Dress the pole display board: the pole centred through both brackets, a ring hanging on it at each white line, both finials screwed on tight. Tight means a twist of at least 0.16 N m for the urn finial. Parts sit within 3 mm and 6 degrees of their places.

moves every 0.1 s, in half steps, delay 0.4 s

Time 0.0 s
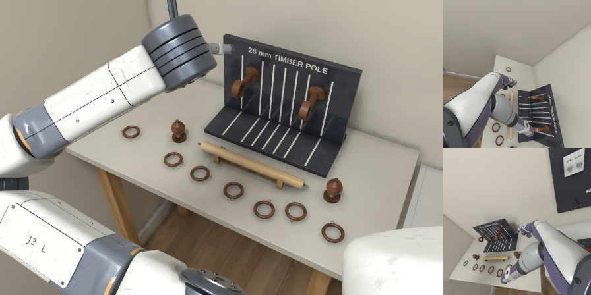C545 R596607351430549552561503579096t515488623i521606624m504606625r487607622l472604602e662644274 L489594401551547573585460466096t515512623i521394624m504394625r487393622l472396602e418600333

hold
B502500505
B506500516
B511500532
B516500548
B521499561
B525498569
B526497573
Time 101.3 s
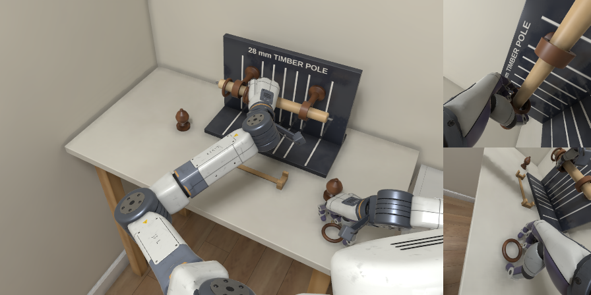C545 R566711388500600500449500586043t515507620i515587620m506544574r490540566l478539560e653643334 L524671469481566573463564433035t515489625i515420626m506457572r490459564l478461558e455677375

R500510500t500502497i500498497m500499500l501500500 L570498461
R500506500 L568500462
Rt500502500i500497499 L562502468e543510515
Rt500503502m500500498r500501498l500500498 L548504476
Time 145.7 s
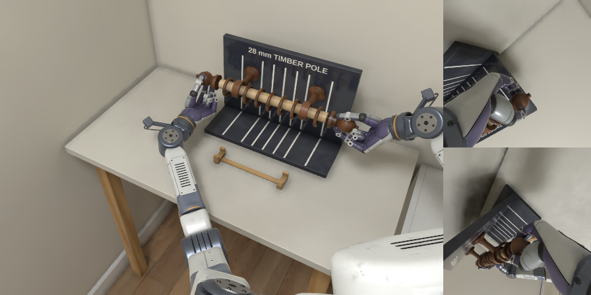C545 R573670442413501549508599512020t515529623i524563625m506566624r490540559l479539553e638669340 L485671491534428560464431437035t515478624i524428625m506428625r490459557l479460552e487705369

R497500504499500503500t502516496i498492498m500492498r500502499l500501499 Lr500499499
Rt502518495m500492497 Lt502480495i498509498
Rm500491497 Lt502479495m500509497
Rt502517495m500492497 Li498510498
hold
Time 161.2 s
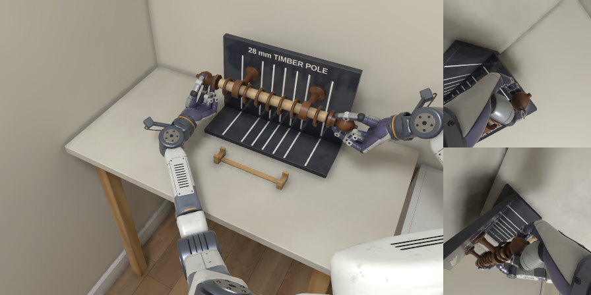C545 R572670442413501549508599512021t515528624i523564624m506565625r490543556l478542551e639666340 L485671491534428560464431437035t515478624i524428625m507428625r490457556l478458551e484705368

R499500503511500496500 L500498500490502506500i500497500
R501500502534500483500e523508487 L496494497467502518500i500499500m500499500
R500502500554500470500 L494488494449502531500
R501500497568500462500i500499500 L495484491433500540500
R499500498577500457500 L497484495421500544500r500500501l500500501
R500500500583500456500 L496482500414498548500m500499500r500500503
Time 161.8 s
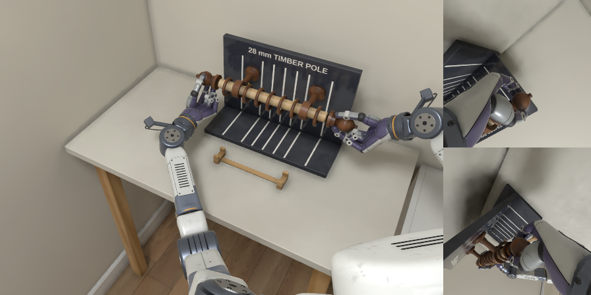C545 R573670443413500549510598517027t514525624i523567624m506568625r490543556l478542551e641667339 L486671491536432563465427441042t515482624i524425625m507425625r490457556l478458551e480704367

R500502500583500456500 L495484503416498547500r500501503l500501501
R499500498576500460500 L494484501425498542500r500500504l501503503e528362578
R499500498559500467500 L498488501438500532500r500499504l500501503e551378563
R500500500551500472500 L504490503447502527500r500501505l500501503e560380551
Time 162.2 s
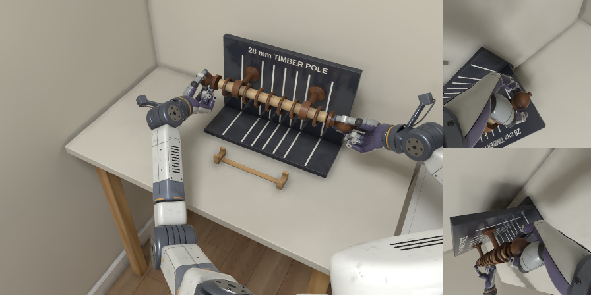C545 R572670443413500549534573559027t515525624i523567624m506569625r490543556l478542551e646672334 L486670490549479585489402482041t515482624i524424625m507426625r490458557l478458552e467689374

R500500500546502477500 L506492503453502526500l500500502
R500502500532502484500 L504492500467500518500r500502503
Ll501500502
hold
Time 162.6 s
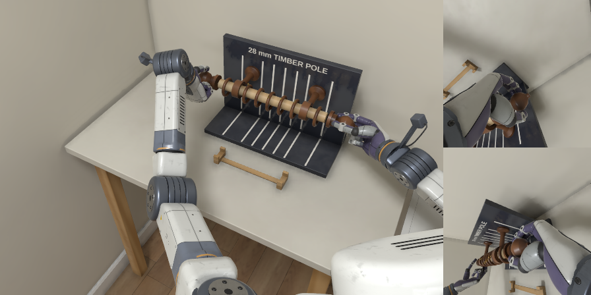C545 R572670442413500549547527584028t515525624i523567624m506569625r490543556l478542551e646682330 L485670491547533582516406529042t515482624i524425625m507424625r490457562l478460555e474664387

R498500501500500500500 Lr500500501
Ll500500502
hold
Rt500503501i500503501m500496500r500497510l501497509 Lt500495500i500505500m500505500
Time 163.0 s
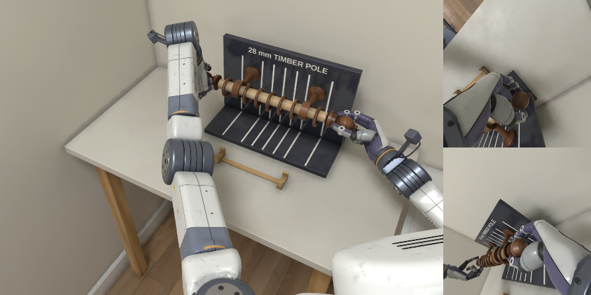C545 R572670442413500549549507587028t515525624i523567624m506569625r490543556l478542551e643687329 L485669490542553574525415546042t515482624i524425625m507424625r490460565l478461557e480651391

R500500500498500501500
R500500500491500505500t500501500m501500500 L501504502509500495500i499500500m500505500
R500500500476500514500t501511497i500495499m500496498r500500502l500500501 L500506500524500486500t501489498i499505499m500504498r500500499l500500499
R500500500462500521500t503525492i499488497m500489496r500500497l500500498e522450515 L499510498538500479500t502475493i498512497m499510496r500500497l500500497
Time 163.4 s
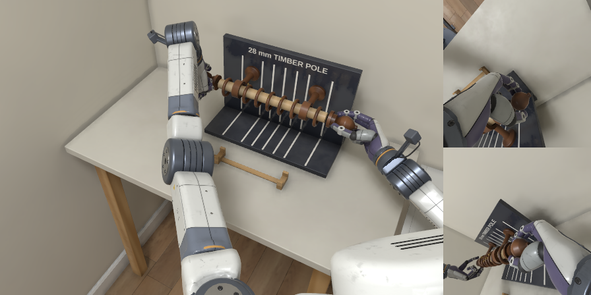C545 R572670442413500549549507587027t515525624i523567624m506568625r490543556l478542551e643687329 L485669491542553574525415546042t515481624i524425625m507425625r490460566l479461559e480651391

R498498501455500525500t504533487i498483495m499484493l501500497 L498510497547500474500t503466488i498518495m499515494l501500497
R501498502444500531500t504530488r500500497 L499512498558502468500t503469489i498517496r500500497
R501500502430498539500m499484494r500500497l501501497 L502516499572502460500t503469490i498518496m500516495r500500497l501499498
R502500503419498543500t504528489i498488496m500485494 L504518500580502455500t503471490i498517496m500515495l501499498
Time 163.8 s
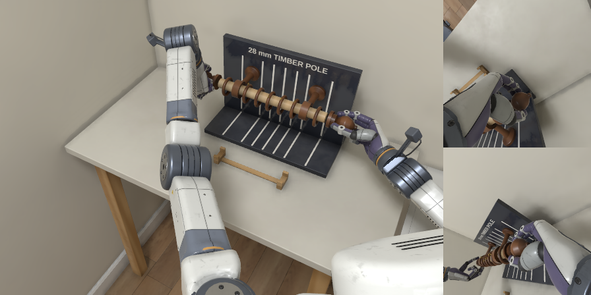C545 R572670442413500549549515586026t514527624i523568625m506567625r490540566l479539559e644685329 L485670491544546577522411540037t515479624i524426625m507428625r490460566l478461559e477657389

R502500503413498546500t504526490i499489497m500486495r500500497l500500498 L505520502585500451500t503473491i498516496m500514496r500500497l500500498
R501500502418498546500t503523492i499491498m500489497r500501497l500500498 L505518504581500453500t502476493i499513497m499511497r500500497l500500498
R501500502426498543500t503520493i499492498m500490497l500500498e469470526 L506520506576500456500t502480495i499511498m499509498l500500498
R501502502436498538500t503516495i499494498m500492497r500501498l500501498 L506516506565498464500t502484496i499509498m499507498r500499497l500499498
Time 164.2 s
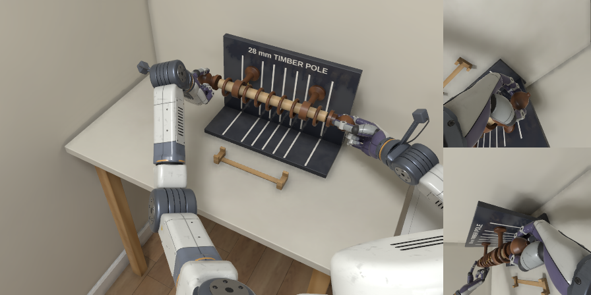C545 R572670442413499550541555572020t514530624i523565624m506565624r490540562l479539556e647674333 L485670491550504587502400504033t515476624i524427625m506428624r490460562l479461556e469683379

R501500502459498525500t503514496i499495499m500493498r500501498 L506514506542496477500t502486497i498508499
R501500502482498512500t502513497l500501499 L505506504519498489500t502487497m500506498l500499499
Rr500501499l500501499 L503504501t502485497i499507499r499499499l500499499
Rt501509498i499497500m500495499r499501499 Lt502484496i499508498
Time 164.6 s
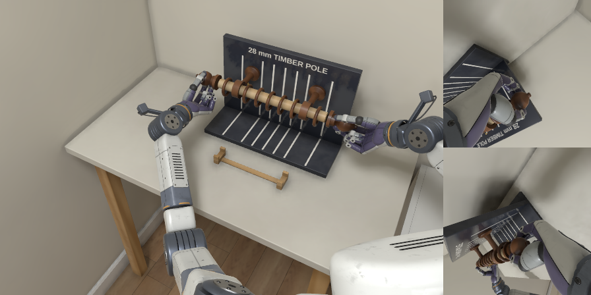C545 R572670442413501550515596525021t514529624i524565625m506566625r490541558l479540553e642664339 L485670490540439569469421448034t514477624i525428625m506428625r490460559l479460553e482704367

Rl500501499 Lt502483496i499509498m500507498r500499499
Rt501505499i500498499m500498499 Lt501491498i499504499m500503499
R499500503503500501500t500501500i500499500m500500499r501499500l500499500 Lt499500500i500500501m499500500r500501500
Rt500498500i500502500m500502500l500499501 L501502502498500501500t500502500i500498500m500498500
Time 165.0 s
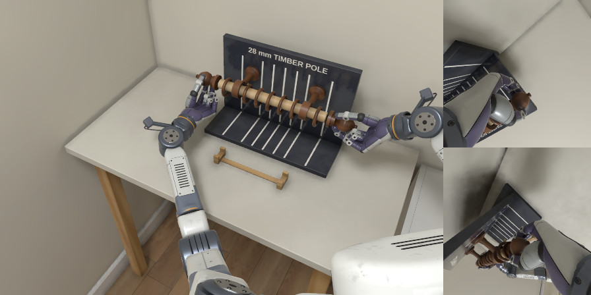C545 R572670442413501549507599511022t515529624i524565625m506565625r490542557l478541552e640664340 L485671490534428560464431437035t515478624i524428626m506429625r490459557l478459551e485705368

Rt500497500i500504500m500504500 Lt500503500i500496500m500496500
R498502501514500492500 L499498498484500509500
R498502501538500479500 L498494497462502521500i500498500m500499500
R500502500559500467500i500499500 L496486493441502533500
R501500497573500459500t500499500i500499500r500500503l501499502 L496482493427500541500
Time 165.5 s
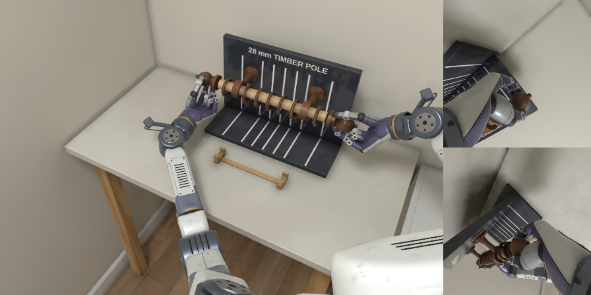C545 R573670443413500549507599513026t515526624i524568625m506567625r491541556l478541552e640664340 L485671491534428561464430438040t514481624i524426626m506427625r490459556l478458551e485705368

R502500499583500456500i500501500r500499504l501498503 L496482497418500546500r500500501l500501501
R500500500585500455500i500501500m500501501l501499505e524536473 L496482500414498548500m500499500r500500503l501502503
R497502499581500457500r499499505 L495484503418498546500r500501503l501502505
R497500499570500461500l500500503 L497484502430500539500r500501506l500500504
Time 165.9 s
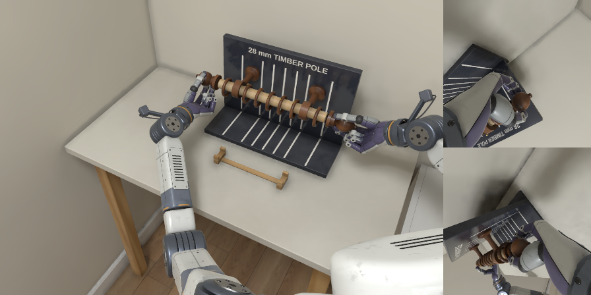C545 R572670443413501549526585545029t515525624i524569625m506570625r491541557l478540552e645667336 L486671490547461579480408467042t514482624i524424626m506425625r490459556l478458551e472699369

R499500498558500468500r500500504 L499486503442500532500i500501500l500500502e549376560
R502498499550502475500r500500502l500500502 L504492503451500527500l500500502e560380551
R500502500541502479500i500501500r500500502 L506492503458502523500r500500502
R501504502525502488500 L504494500474502515500r500500502l500500502
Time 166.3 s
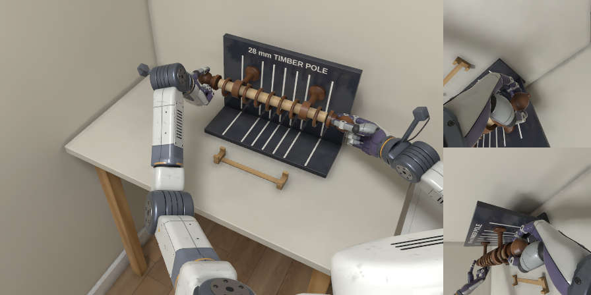C545 R572670443413500549545538581031t515524624i524570625m506571625r490540563l479539557e648676332 L485670491548522585511403520043t515482624i524424626m506425625r490460561l479460555e469673383

R501502502 L502498499490500506500l500500502
Lr500499502
hold
Rt500502500i500499500m500497500 Lt500498500i500503500m500502500l501501501
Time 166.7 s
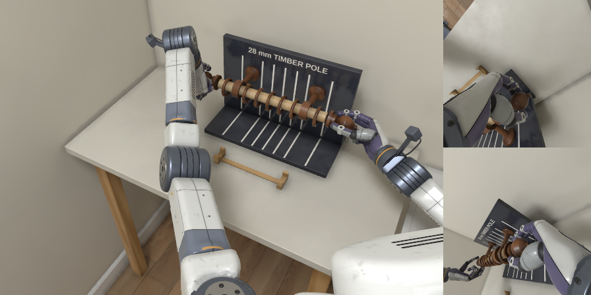C545 R572670442413500549549507587031t515524624i524570625m506571625r490540565l478539559e644685329 L485669491543552574526414545042t514482624i524425626m506425625r490460564l478460557e479652390

Rt500505500i500496500m500495500 Lt500495500i500506500m500504500
R500500500498500501500m500495500 L503500501502500499500i500505500
R500500500486500508500t501500500i500496500 L500504500514500492500t501499500i500502499m500500501
R500500500469500517500t501509498i499498500m500495498 L500508500531500483500t502484497i499509498m500506498r500500498l500499498
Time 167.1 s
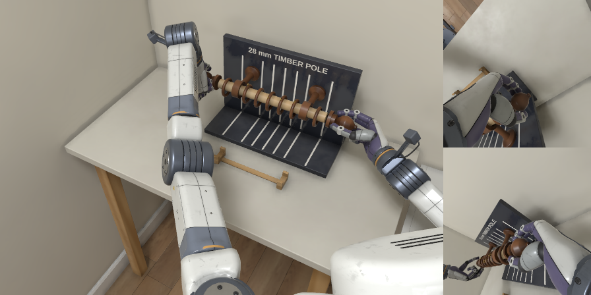C545 R572670443413500549549507587031t515524624i524571625m506570626r490540566l478539559e643686329 L485670491543553574526415546042t515482624i524425626m506425625r490460566l478460559e480651391

R499498503456500524500t503523493i498492498m499489495r500501498l501500498e526440518 L498512497544500476500t503470491i498516496m500513495r500500497l500500497
R498498501448498526500t504532488i498488496m499486494r500500497 L498510497550500470500t503465488i497518495m500515494l501500497
R500500500438498532500t503527490r500500497l501501497 L501514497562500463500t503469490i497517496m499513496r500500497l501500497
R501502502425498542500t502524492i499490497r500500497 L502516499575500458500t503471491r500500497
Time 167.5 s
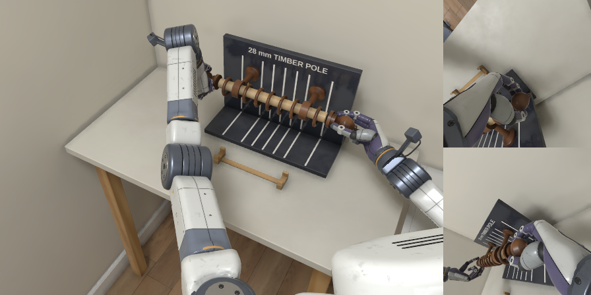C545 R572670443413499549549518586025t515526625i524566625m506567626r490540566l478539559e645683329 L486670491545543578521410538036t515479624i524428625m506428625r490460566l479461559e476660389

R501502502418500546500t502521493i499493498m500489496r500500497l501500498 L503518498584502453500t503475492i498515496m500511497r500500497l500500498
R501500502416498547500t502522492i499492498r500500497l500500498 L505518502586502452500t503478494i499512497m500508498r500500497l500500498
R501500502421496544500t502520494i499494499m500490497r500500497l500500498 L506520503578500455500t502482496i499510498m500506499l500500498
R501500502427496541500t502518494m500491497l500500498 L506518506572498457500t502485497i498509499m500505499r500499497l500499498
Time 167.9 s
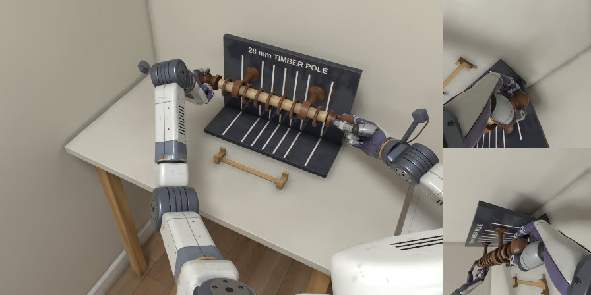C545 R572670443413500550539561569021t515529624i523564624m506566625r490540562l479540556e648670334 L485670491550497587498400498033t514477624i524429625m506430624r490460562l479461555e470686377

R498500501445498533500t502517495i499495498r500501497l500501498 L503516505555498467500t501489498i498507499m500504499l500499498
R498500501469498519500t501515496i499495499m500492498l500501498 L502512503533498482500t501490498i499506499m500503499r500499498
Rt501514496i499496499 Lt502491498i499505499m500502499l500499499
Rt501510498i500498500m500494499r499501499l500501499 Lt502492499i499504499m500501500r499499499
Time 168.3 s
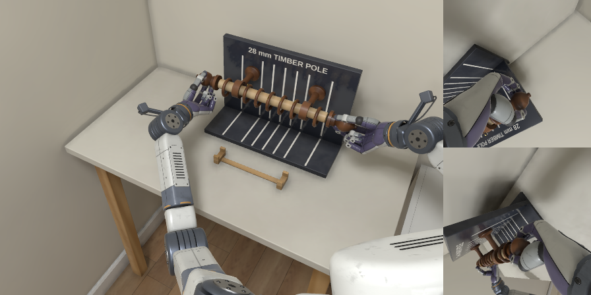C545 R572670443413500550518593531021t515529624i524564625m506566625r490540559l479540554e645664337 L486671490542446573472416453034t515478624i525429625m506429625r490460559l479461553e477702369

Li499505499r499498499l500499500
Rt501510498r500502499 Lt502488498i499507499m500504499
Rt500509498m500495499 Lt502487497i499507498
Rt500505499i499499500m500497499 Lt501493499i499504499m500502499
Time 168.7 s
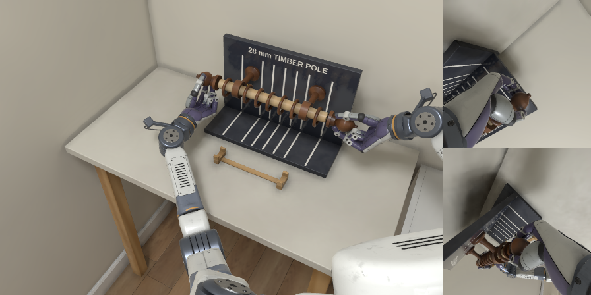C545 R573670443413500549507599512022t515528624i524565625m506566625r490542556l478542551e641662340 L485671490534428560464431437035t514479625i524428626m506428625r490458557l478459551e486705368

Rt500501500i500499500m500499500r500499500 L501506502497500499500t500499500i500501500m500499500r500501500
Rt500498500i500502500m500502500 Lt500503500i500498500m500498500
Rt500496500i500504500m500504500 Lt500504500i500496500m500496500
R498500501514500492500m500504500 L502502499486502508500t500503500i500496500
R498500501537502480500e526502485 L500494496463502520500
R500500500558502468500 L496486493443502534500
R501500497572500460500r500499502l501498502 L496482493429500542500
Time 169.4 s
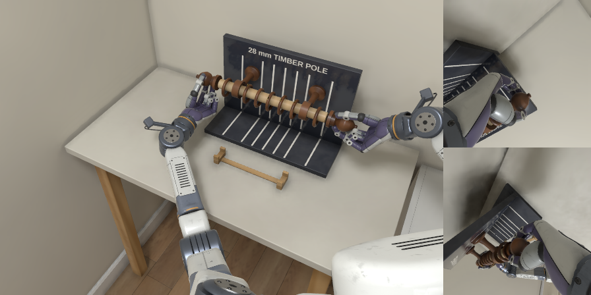C545 R573670443413500549507599512024t515527625i524566625m506566625r490542556l478542551e641663340 L485671491534428561464431438038t514480625i524428626m506428625r490458557l478458551e486705368

R501502497582500454500i500501500r500499506l501497503 L498482497420500545500t501499500r500500502l500502503
R500500500585500455500l500498505 L497484499416498547500r500501506l500501503
R499500498583500456500l500499504 L497484502416498547500l501503504
R499500498571500463500r500500502 L497486502427498541500i500501500r500501503l501501505
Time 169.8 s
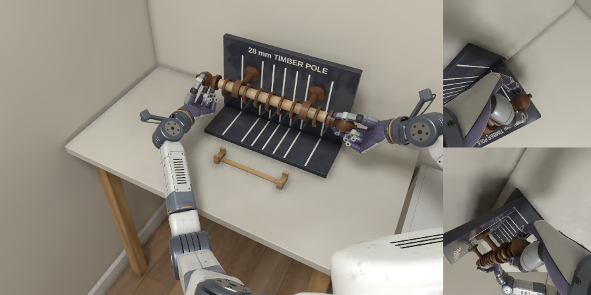C545 R572670443413500549522590538031t515524625i524569625m506570625r490542556l478542551e646664337 L486671490545453576476412459044t514484625i524424626m506424625r490458557l478458551e473700369

R500500500559500467500r500500502l501500502 L497486502438500532500t500499500r500500502
R500500500551500472500 L502490503447500527500r500500502e559374549
R500502500544502476500r500500502l500500502 L504490503456502524500r500500502l500500502e564378542
R500502500525502488500r500500502 L507494501474502515500r500500502e542420522
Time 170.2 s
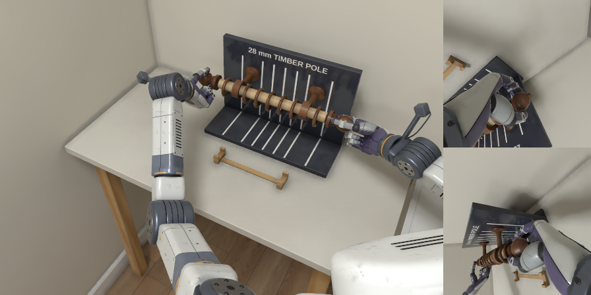C545 R572670443413500549542552575032t515523625i524570625m506570625r490541562l478539556e649670333 L486671490550507586504400506044t515483625i524424626m506424625r490459562l478460555e469682379

R501500502510502497500
hold
R498502501500500500500 L498502501
hold
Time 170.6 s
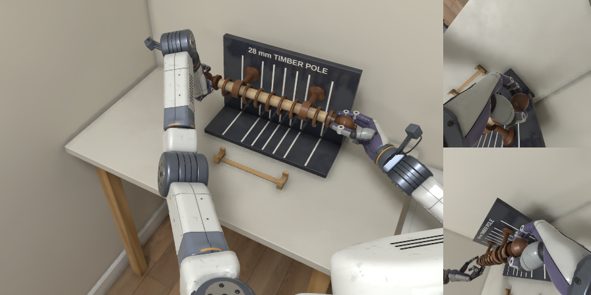C545 R572670442413501549549509587032t515523625i524570625m506570625r490541564l479539558e645684329 L485670490543551574525414544043t515482625i524425626m506424625r490459564l479461559e480653391

Rt500503500i500498500m500498500 Lt500497500i500504500m500502500
Rt500505500i500496500m500495500 Lt500494500i500506500m500505500r500501501
R500500500498500501500i500496500 Lm500505500
R500498500486500508500i499500500m500499500 L500504500514500492500t500496499i499503499m500501500
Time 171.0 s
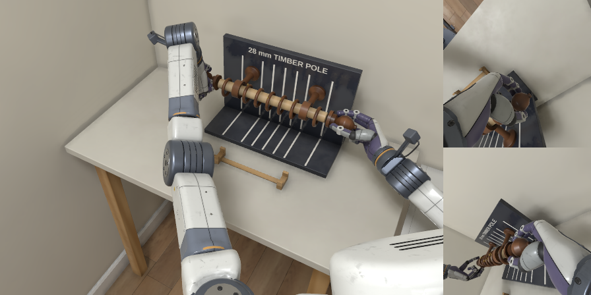C545 R572670442413500549549507587032t515523625i524570625m506570625r490541565l478539559e644685329 L485670490543552574525415546042t515482625i524425626m506424625r490459565l478461560e480652391

R500498500469500517500t501509497i499498499m500497498r500500499l501501499e520452512 L502508499531500483500t502483496i498509498m500505498r500500498l501499498
R498498501455500525500t501510497r500500498l501501498 L498512497545500475500t503472492i498514496m500510496r500500497
R498500501448500529500t502511497i500495499m500494498r500500497 L498512497554500470500t502475493r500500497l501500497
R500502500435500536500t502511498i500494499r500500497l500500498 L498516497565500464500i499514497r500500497l501500497
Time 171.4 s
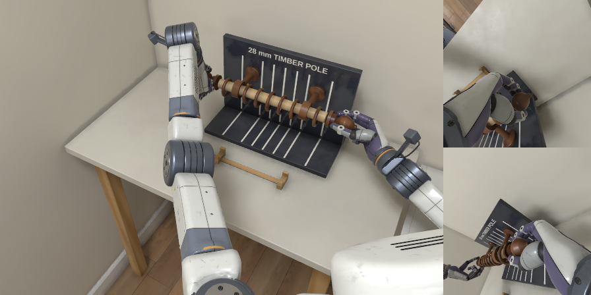C545 R572670442413500549549508587026t515526625i524567625m506568626r490541565l478539559e645684329 L485670490543552574525415545037t515480625i524428626m506428625r490460566l478461560e479655390

R501500502424498540500t502512498m499493499r500500497l500500498e510416522 L502518499574500457500t502478494i498513497m500508498r500500497
R499500503415498545500t502513497i499494499l500500498 L502520499583502452500i498512497m500507498r500500497l500500498
R499500503415498545500t502515496m500493498r499501498l500501498 L503520501586500452500t502480495i498511498m499506499r500500497l500500498
R498500501420498545500t503516495i499494499 L504520503582500454500t502482496i499510498m499505499l500500498
